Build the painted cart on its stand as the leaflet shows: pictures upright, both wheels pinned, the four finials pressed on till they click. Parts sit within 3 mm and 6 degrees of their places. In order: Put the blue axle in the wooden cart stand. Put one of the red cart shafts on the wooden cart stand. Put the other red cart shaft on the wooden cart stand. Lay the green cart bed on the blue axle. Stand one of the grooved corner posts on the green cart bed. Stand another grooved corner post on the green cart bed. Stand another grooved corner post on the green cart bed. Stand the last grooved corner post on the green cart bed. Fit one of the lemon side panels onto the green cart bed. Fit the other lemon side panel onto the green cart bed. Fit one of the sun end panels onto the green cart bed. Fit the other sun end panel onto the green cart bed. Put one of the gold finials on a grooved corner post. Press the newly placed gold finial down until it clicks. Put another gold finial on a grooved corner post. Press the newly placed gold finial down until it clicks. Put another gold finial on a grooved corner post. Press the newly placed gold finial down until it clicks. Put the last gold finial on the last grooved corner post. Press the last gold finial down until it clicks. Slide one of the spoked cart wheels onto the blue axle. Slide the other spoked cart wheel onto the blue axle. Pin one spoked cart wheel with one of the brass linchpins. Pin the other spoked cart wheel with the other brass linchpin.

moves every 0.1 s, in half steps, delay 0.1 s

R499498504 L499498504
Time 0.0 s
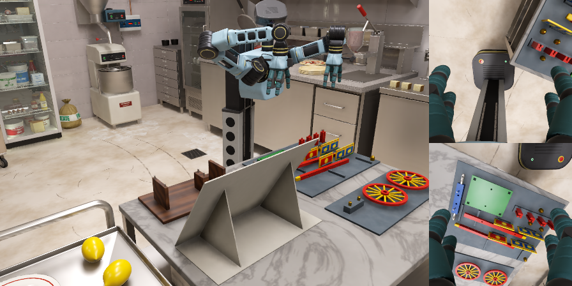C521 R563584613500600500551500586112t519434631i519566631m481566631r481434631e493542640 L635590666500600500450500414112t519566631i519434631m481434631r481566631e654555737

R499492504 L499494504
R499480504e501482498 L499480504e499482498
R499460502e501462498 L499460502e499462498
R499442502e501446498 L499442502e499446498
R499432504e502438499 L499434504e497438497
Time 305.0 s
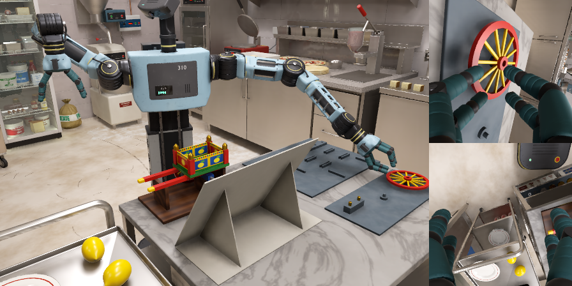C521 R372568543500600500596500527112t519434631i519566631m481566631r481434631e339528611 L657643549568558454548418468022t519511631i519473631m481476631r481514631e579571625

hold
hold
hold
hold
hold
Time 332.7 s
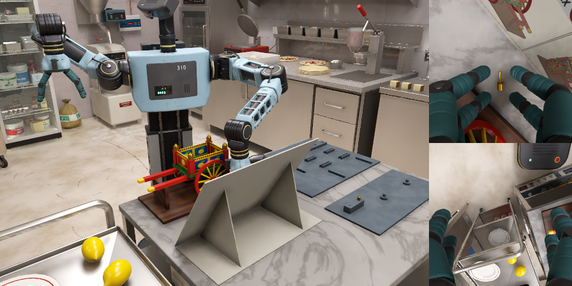C521 R372569543500600500596500527112t519434631i519566631m481566631r481434631e339528611 L519651516507600500492500400022t519519631i519481631m481481631r481519631e552569577

L501524502
L501514502
hold
hold
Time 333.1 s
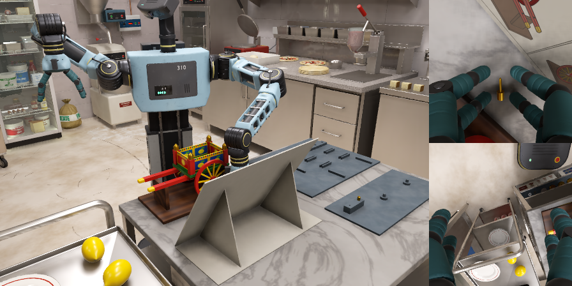C521 R372569543500600500596500527112t519434631i519566631m481566631r481434631e339528611 L519655516507600499492500400022t519519631i519481631m481481631r481519631e551571577

hold
hold
Lm500508500r500493501
hold
Lm500508500r500492500
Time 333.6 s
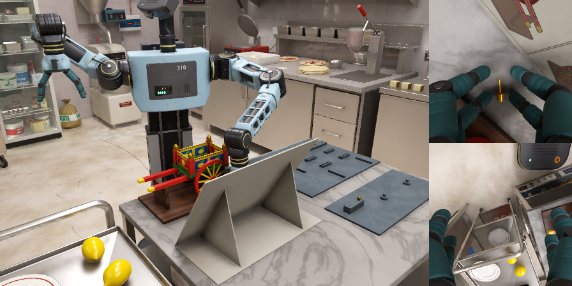C521 R372569543500600500596500527112t519434631i519566631m481566631r481434631e339528611 L519656516507600499492500400022t519519631i519481631m481485631r481516632e551571577

Lm500505500r500491499
Lr500491499
Lm500502500r500494499
Lm500504499r500495499
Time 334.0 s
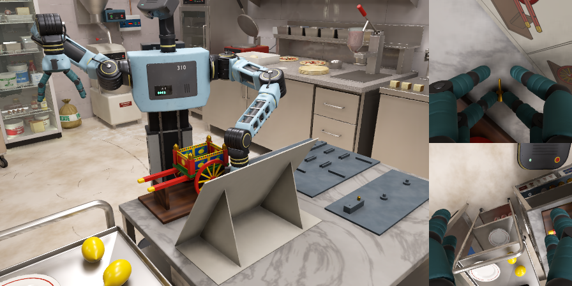C521 R372569543500600500596500527112t519434631i519566631m481566631r481434631e339528611 L519655516507600499492500400022t519519631i519481631m481488632r481509632e551571577

Lm500506498r500495498
Lm500508497r500496497
Lm500510497r500497497
Lm500511496r500498497
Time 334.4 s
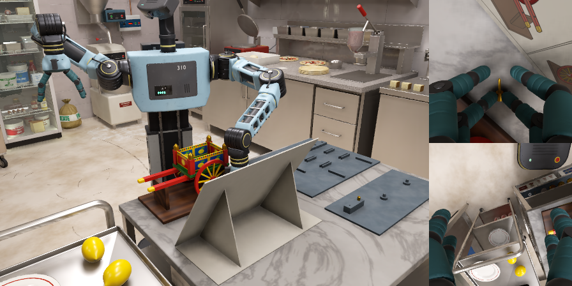C521 R372569543500600500596500527112t519434631i519566631m481566631r481434631e339528611 L519655516507600499492500400022t519519631i519481631m481490631r481510631e551571577

Lm500512495
hold
hold
L507502506500516500500
